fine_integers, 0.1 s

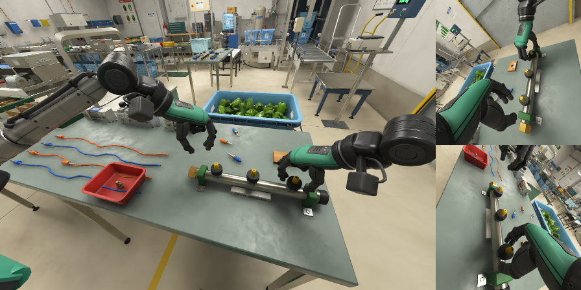R 454 -101 81, 0 -2 -100, 55 84 -2, 44, tips 15 17 124, 23 76 125, 7 77 125, -10 40 65, -22 40 59. L 446 158 171, 0 0 -100, -63 77 0, 28, tips 15 -25 124, 24 -68 125, 6 -68 125, -10 -40 66, -21 -39 60. Base. Head 15 29. Camera 182 24 425, 72 23 -65, 25 -97 -5
45391,-10142,8056,8961,30063,-319,4395,1482,1749,12419,2336,7620,12531,684,7667,12519,-975,4030,6516,-2177,3950,5855,44568,15822,17117,-10566,29566,-21,2784,1465,-2539,12401,2404,-6808,12533,600,-6838,12531,-974,-3985,6589,-2098,-3878,5980,0,0,0,2604,5047

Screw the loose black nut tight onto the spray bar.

45389,-10049,7950,3532,31235,-317,4386,1483,1704,12419,2380,7588,12531,678,7697,12483,-976,4033,6535,-2175,3959,5938,44584,15767,17125,-10565,29568,-12,2781,1479,-2528,12403,2402,-6813,12531,598,-6842,12528,-979,-3986,6576,-2075,-3867,5985,-6,1,1,2601,5030
